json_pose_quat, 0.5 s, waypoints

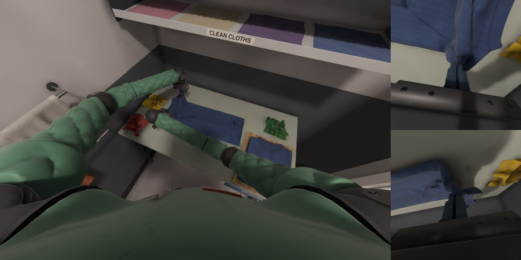R 732 197 905, 63 -24 -73, 37 93 1, 3. L 942 104 904, 14 -4 -99, 37 93 1, 2. Base. Head 0 58. Camera 136 4 1664, 52 0 -85, 0 -100 0
{"right": {"position": [0.732, 0.197, 0.905], "rotation": [0.359, 0.178, 0.914, -0.062], "gripper": 0.003}, "left": {"position": [0.942, 0.104, 0.904], "rotation": [0.071, 0.188, 0.980, -0.008], "gripper": 0.002}, "base": [0.000, 0.000, 0.000], "head": [-0.002, 1.013]}

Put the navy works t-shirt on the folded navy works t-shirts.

{"right": {"position": [0.678, 0.061, 1.035], "rotation": [0.384, 0.191, 0.903, -0.024], "gripper": 0.000}, "left": {"position": [0.889, -0.027, 1.035], "rotation": [0.101, 0.191, 0.976, 0.032], "gripper": 0.000}, "base": [0.000, 0.000, -0.001], "head": [-0.003, 1.010]}
